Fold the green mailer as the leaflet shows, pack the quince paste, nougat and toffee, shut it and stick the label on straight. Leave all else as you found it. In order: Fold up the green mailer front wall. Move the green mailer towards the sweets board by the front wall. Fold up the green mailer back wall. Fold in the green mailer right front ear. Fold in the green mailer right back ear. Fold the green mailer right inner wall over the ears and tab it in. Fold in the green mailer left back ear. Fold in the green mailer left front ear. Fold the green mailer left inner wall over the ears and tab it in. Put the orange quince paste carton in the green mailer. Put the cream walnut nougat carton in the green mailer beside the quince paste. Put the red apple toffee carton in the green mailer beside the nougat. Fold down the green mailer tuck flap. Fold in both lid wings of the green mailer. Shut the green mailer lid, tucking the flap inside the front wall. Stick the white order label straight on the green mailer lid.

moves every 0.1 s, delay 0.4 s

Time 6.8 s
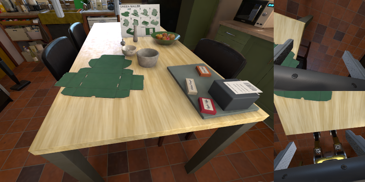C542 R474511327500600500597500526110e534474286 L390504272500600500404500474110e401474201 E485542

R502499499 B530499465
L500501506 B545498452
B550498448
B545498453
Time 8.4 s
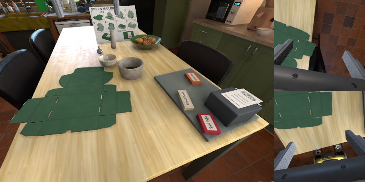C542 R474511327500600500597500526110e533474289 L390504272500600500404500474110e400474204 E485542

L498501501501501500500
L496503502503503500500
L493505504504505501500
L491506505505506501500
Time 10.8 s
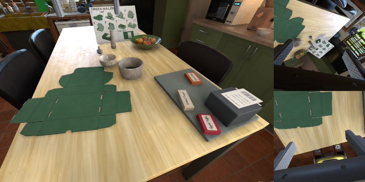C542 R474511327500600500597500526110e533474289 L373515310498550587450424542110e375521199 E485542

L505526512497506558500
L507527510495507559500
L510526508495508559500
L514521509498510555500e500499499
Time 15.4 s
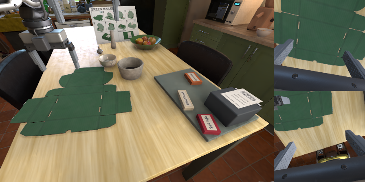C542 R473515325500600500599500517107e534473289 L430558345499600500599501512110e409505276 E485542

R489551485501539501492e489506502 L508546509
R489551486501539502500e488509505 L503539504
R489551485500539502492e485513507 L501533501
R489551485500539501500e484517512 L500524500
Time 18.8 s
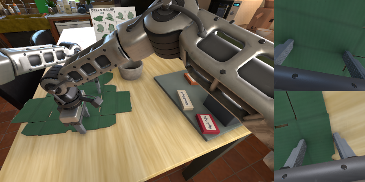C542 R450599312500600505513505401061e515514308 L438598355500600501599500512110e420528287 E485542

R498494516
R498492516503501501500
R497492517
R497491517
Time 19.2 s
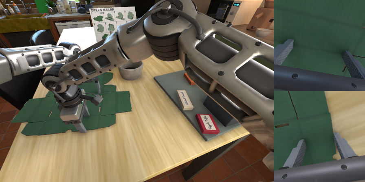C542 R450598313500600502513502401062e515515309 L438598356500600503599500512110e419528287 E485542

R497490518
R498490518
R497491518
R498493516504500501500
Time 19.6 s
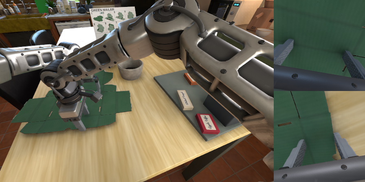C542 R450596314500600502513502401062e516514309 L438598356500600503599500512110e419528287 E485542

R498497513505500501500
R499503505507501501500
R500508498508501501500
R501511494508501501500
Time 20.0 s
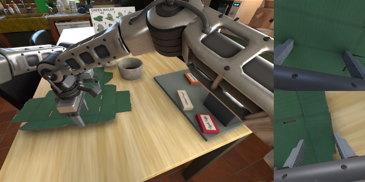C542 R449592315500600502513502401062e516513309 L438598356500600503599500512110e419528287 E485542

R501510494508501501500
R500509498507500501500e498501499
R498508504505500501500e500506502
R498503509504500501500
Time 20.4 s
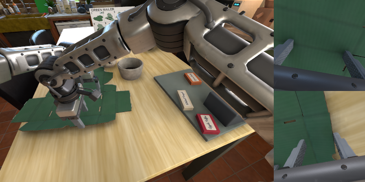C542 R450593313499600509513509401060e516510308 L438598355500600503599500512110e419528287 E485542

R498497511504500500500
R498491512505499500500
R497488515506498500500
R496486519505495499500
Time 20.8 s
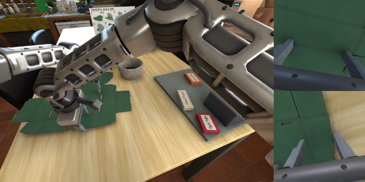C542 R450596313497598519512519402060e515510307 L438598355500600503599500512110e419528287 E485542

R494485523503491498495
R493487528503487497500
R493492528503483496482
R495497525503483496500
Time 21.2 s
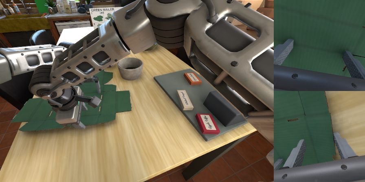C542 R449592314497597524515524404061e515507306 L438598356500600503599500512110e419528287 E485542

R496502524503486497494
R497508526504492498500
R497512525505496499500
R497515521505498500500
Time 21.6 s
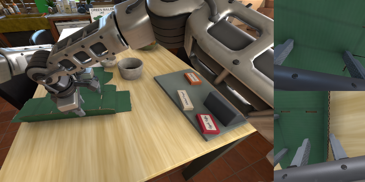C542 R447586322497597525535525410042e516507306 L438598355500600503599500512110e419528287 E485542

R498516518504499500500
R498514514503500500500e500513503
R499513511e502515505
R499512511501500501500e502510504
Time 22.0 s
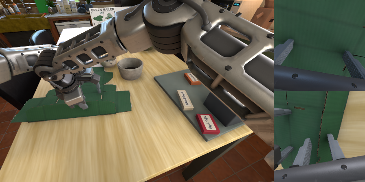C542 R446588330496595530545529415036e515511307 L438598355500600503599500512110e419528287 E485542

hold
hold
R499510509
hold
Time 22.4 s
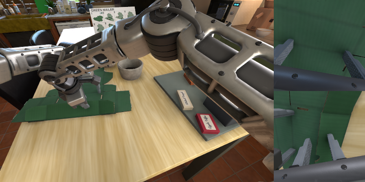C542 R445591333497594533545531416036e514515308 L438598356500600504599500512110e419528287 E485542

hold
hold
hold
hold
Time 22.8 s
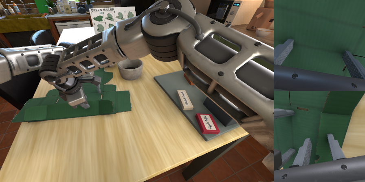C542 R445591333496594533545531416036e514515308 L438598356500600504599500512110e419528287 E485542

hold
hold
hold
hold
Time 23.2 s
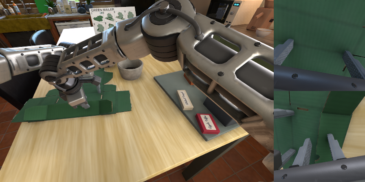C542 R445591334496594533545531416036e514515308 L438598356500600503599500512110e419528287 E485542

hold
hold
hold
hold
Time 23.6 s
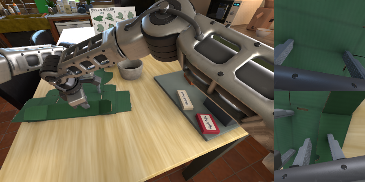C542 R445591334496594533545531416036e514515308 L438598356500600503599500512110e419528287 E485542

hold
hold
R500505505
R500498498498500500500
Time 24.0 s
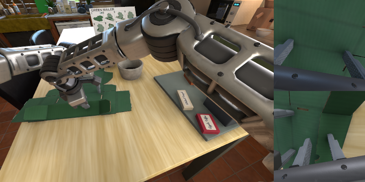C542 R445592334496594533545531416036e514515308 L438598356500600503599500512110e419528287 E485542

R502491489495500500500 L500524493
R503490478493505501500 L500520494
R504493472493510502508 L500513495
R505503475494516503500 L500498497
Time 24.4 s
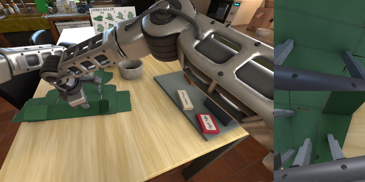C542 R446591333496594533545531416036e514515308 L438598356500600503599500512110e419528287 E485542

R506512482496520505500 L497483498
R505516489497518504500 L489467501
R503514494499513503460 L478462501
R501509498500506501460 L462470501
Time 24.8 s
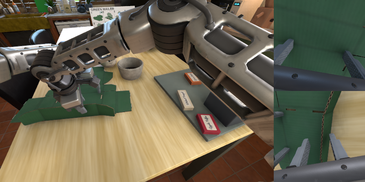C542 R447587323497597525536524410044e517511308 L438598355500600501599500512110e419527286 E485542

R501504499500501500468 L452479500500499499500
R507501498500498500500 L451484498501498496500
R515501496500496500500 L458488494503497492493
R526500493499492500500 L471493487506495485500
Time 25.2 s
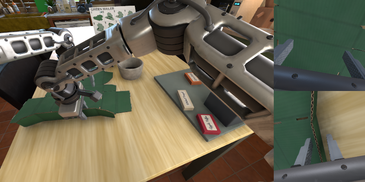C542 R449593319497597523513523403016e517512308 L432585354499600500599501512110e418522285 E485542

R534500490499490500500 L484497480509492477482
R539500489500489500500 L492499476511490472500
R541501488500488500500 L496500474512489469471
R541501488500488500500 L497499473512488468500
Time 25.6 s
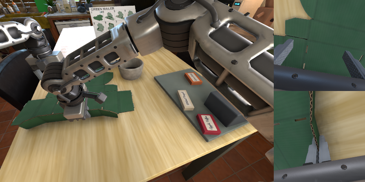C542 R454593318496597523516523404002e520511309 L413579353507600503599492515110e409520280 E485542

R539500489499489500500e534488502 L496498473512488468489
R533497492499491501500 L495497473513489468500
R524493495498494503500 L494497473513489468489
R514489498496497506500 L493496474512489469500
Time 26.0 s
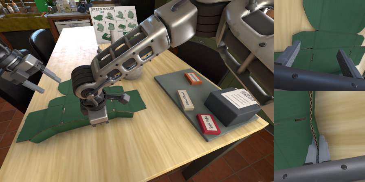C542 R470593313492597522533523408002e535505313 L410578342545587523583451524081e387525261 E485542

R507486500495499508500 L493495476511490471491
R504485501495500509500 L493496482509492477500
R503485502496500509500 L495498488506494484500
R502489502497500507500 L499499494503497492500
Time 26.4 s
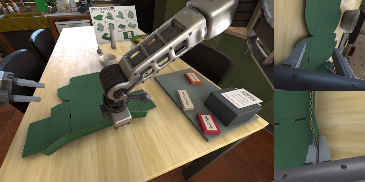C542 R483591310486597518543523413002e549501314 L407577331572552546547415523059e375536237 E485542

R502493501498500505500 L500500498
R501496500 L500500500
R500499500499500501500
hold
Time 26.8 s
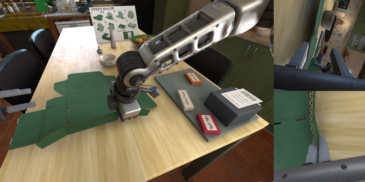C542 R485584310474596512541522411002e562501313 L405575324577524559518403516050e373541224 E485542

hold
R500500500
hold
R500500499
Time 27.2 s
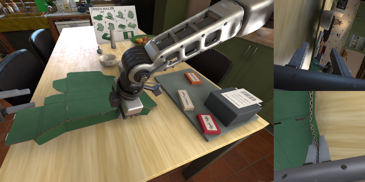C542 R485583310471595510540522411002e566501313 L405575324577523559517403516050e373542223 E485542

R500500498
hold
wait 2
L505503502500502499500
L511505505499505499500e502503514
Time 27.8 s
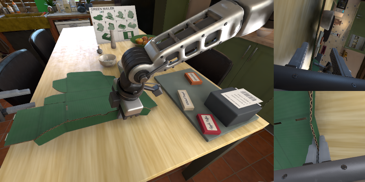C542 R485583310471595510540522411002e566502313 L405575324577523559517403516050e373542223 E485542

R500500500 L522509512498511498500e506507529
L533512517497516498500e511511543
L542514521497517497500e516513550
L543512522497515498491
L534508518498511499500
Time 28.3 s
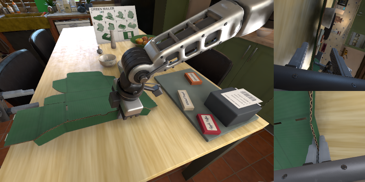C542 R485583310471595510540522411002e566502313 L408577325580523555517403516050e373543225 E485542

L523506511499506499480
L512504506
L506502503500501500500
hold
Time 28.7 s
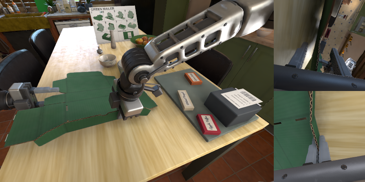C542 R485583310471595510540522411002e566502313 L425582334592522534517403516041e379548245 E485542

L501500501
hold
L500500500500500500470
hold
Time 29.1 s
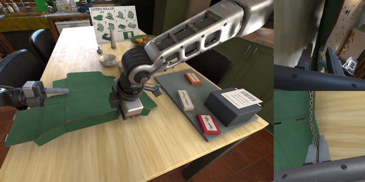C542 R485583310471595510540522411002e566502313 L430583336593521530517403515030e383550251 E485542

hold
hold
hold
hold
R500501500 L500500500505501502500
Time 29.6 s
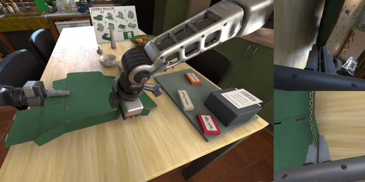C542 R485583310471595510540522411002e566502313 L430583336593521530517403516002e383550252 E485542

R500502500500500499500 L500500500511502504500
R499504500501500497500 L501499499519503506500
R499506499501500496500 L501499498525505509500
R498507499501501496500 L501500497529505511500
R498507500501501496500 L502500496531505511500
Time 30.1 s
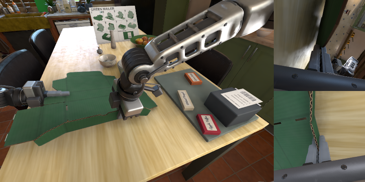C542 R485583310471595510540522411002e566502313 L430583336593521530518403513002e383550251 E485542

R498506500501501496500 L502501495532505511500
R498506500501501496500 L503501494532505512500
R498506500501501497500 L503503492532504512500e494502486
R499506500501500497500 L503504490532503512500
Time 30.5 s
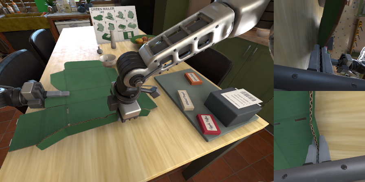C542 R484586309476596512542521412002e562502314 L431583336593522531528406480002e382551249 E485542

R498506499501500496500 L503505489531503511500
R498506499501501496500 L503505489531503511500
R498506500501501496500 L503507489531502511500
R499506500501500497500 L503508489529501511500
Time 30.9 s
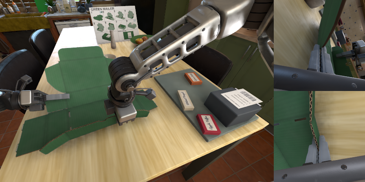C542 R484589309482598513543519412002e556502314 L432583334592521534538426444002e381553244 E485542

R499505499501500498500 L502507491523501508500
R499503499500501499500 L501506494516501506500
L500504497508501504500
L499505499503500502500
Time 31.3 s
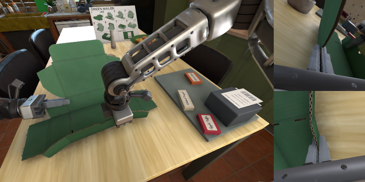C542 R483591309489598515544518412002e551502314 L433585329589518541545470416002e379556236 E485542

L499505500
hold
R500501501500500500520
hold
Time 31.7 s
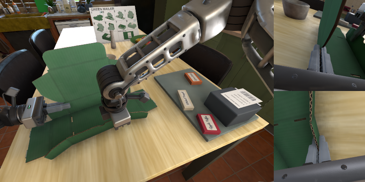C542 R483593309492598516545518412002e548502314 L434586326588516544545496411002e379558232 E485542

R499500500
R499500500
R500498500e499495498
R500490499
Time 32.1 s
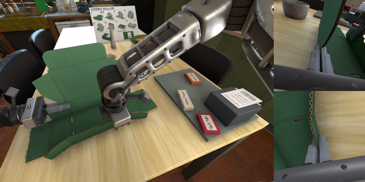C542 R483593309492598516545518412017e548503314 L434586326588516544545496411002e379558232 E485542

R502481497500499500500
R505473496500495503500
R509471496500489506500
R514480497499480510500
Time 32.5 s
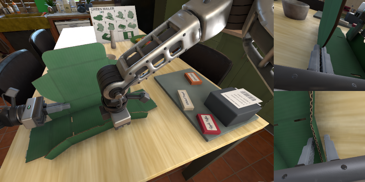C542 R483592309492598516545518412022e547502314 L434586326588515544545496411002e379559232 E485542

R517491499499473514500
R520499500499469516500
R521501499499467517500
R521501499500467517500
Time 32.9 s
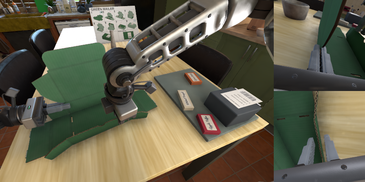C542 R486582307485598515553521418022e556497312 L434586326588515544545496411002e379559232 E485542

R521501498500468517500e554546481
R521502498500468516500e544547480
R522504499500469515478e534540480
R517510500500475512500e518526487
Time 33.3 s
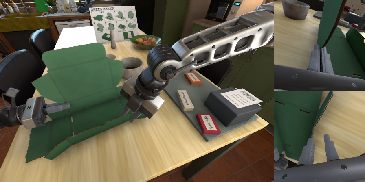C542 R494581307458591500578536448022e583507310 L434586326588515544545496411002e379558232 E485542

R511517501500483509500
R505521505500491505500
R502520511499497504500
R500512520498499504500
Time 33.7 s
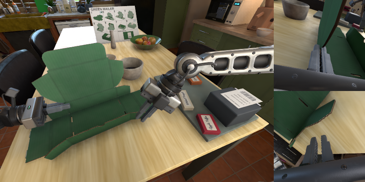C542 R503582306443579477582555484000e602525302 L434586326588515544545496411002e379558232 E485542

R498503529498500504500
R491496532498500503500
R483494530
R474494522e475497519
